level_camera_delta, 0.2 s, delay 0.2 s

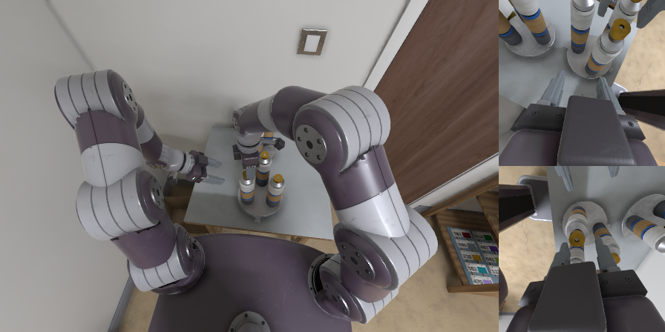R -1 577 365, 1 100 0, -15 0 99, 50. L -111 635 381, 69 71 16, 23 1 -97, 62. Base. Camera 842, 0 84 54, 100 0 0

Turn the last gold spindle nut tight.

R493507491499394500500 L500500500500500500500 B500500500
